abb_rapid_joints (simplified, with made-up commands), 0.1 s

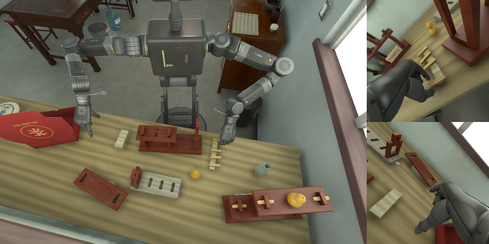R joints 125 100 -121 126 -115 63 -144, 379 -423 168, 1 0 -100, 100 -8 1, 71, tips 15 -12 123, 15 105 124, 6 44 74, -10 40 66, -21 39 59. L joints 67 69 -92 125 35 -51 60, 406 244 28, 0 0 -100, -97 25 0, 11, tips 15 -28 124, 15 -65 125, 6 -43 74, -10 -40 66, -21 -39 60. Torso joints 291. Base. Camera 827 25 947, -51 0 -86, 2 100 -1
T_ROB_R: MoveAbsJ [125.3,100.0,-120.9,125.7,-114.6,63.0,-143.8], v10, fine, tool0;
T_ROB_R: g_MoveTo 71.2;
T_ROB_R: Set_thumb [15.0,-11.9,123.1];
T_ROB_R: Set_index [14.8,104.7,124.0];
T_ROB_R: Set_middle [6.5,44.0,74.5];
T_ROB_R: Set_ring [-9.8,40.2,66.2];
T_ROB_R: Set_little [-21.3,38.9,59.4];
T_ROB_L: MoveAbsJ [67.1,69.4,-92.0,124.7,35.1,-50.9,59.6], v10, fine, tool0;
T_ROB_L: g_MoveTo 11.3;
T_ROB_L: Set_thumb [14.9,-28.0,124.1];
T_ROB_L: Set_index [15.4,-65.2,124.9];
T_ROB_L: Set_middle [6.4,-43.4,74.0];
T_ROB_L: Set_ring [-9.6,-40.4,66.4];
T_ROB_L: Set_little [-21.4,-39.0,59.7];
Set_torso [290.9];
Set_base [0.0,0.0,0.0];

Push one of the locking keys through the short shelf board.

T_ROB_R: g_MoveTo 71.0;
T_ROB_R: Set_thumb [15.1,-11.9,123.3];
T_ROB_R: Set_index [14.9,105.1,124.0];
T_ROB_R: Set_middle [6.5,44.0,74.6];
T_ROB_R: Set_ring [-9.8,40.2,66.3];
T_ROB_R: Set_little [-21.0,39.0,59.5];
T_ROB_L: MoveAbsJ [66.8,69.2,-92.0,124.6,34.6,-50.8,59.8], v20, fine, tool0;
T_ROB_L: g_MoveTo 11.6;
T_ROB_L: Set_thumb [15.0,-27.8,124.1];
T_ROB_L: Set_index [15.3,-65.6,125.0];
T_ROB_L: Set_middle [6.4,-43.3,73.8];
T_ROB_L: Set_ring [-9.6,-40.4,66.6];
T_ROB_L: Set_little [-21.3,-38.9,59.9];
Set_base [0.3,0.0,0.0];
